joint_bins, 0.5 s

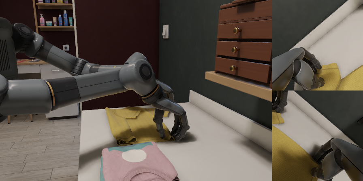R joints 60 25 -57 73 42 -60 36, 710 1 18, 0 0 -100, 93 37 0, 19, tips 17 28 124, 25 64 125, 6 63 124, -14 64 121. L joints 41 42 -41 90 23 -78 65, 686 237 18, 2 1 -100, -93 -36 -2, 23, tips 16 -27 124, 25 -67 125, 6 -66 125, -14 -66 121. Torso joints 544. Base. Camera 706 -634 310, -15 96 -24, 99 15 -1

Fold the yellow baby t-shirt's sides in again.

128 128 128 128 128 128 128 4 128 133 128 127 122 128 128 122 128 129 121 128 128 128 128 128 128 128 128 14 129 123 128 127 134 128 128 136 128 129 136 128 128 128 128 128
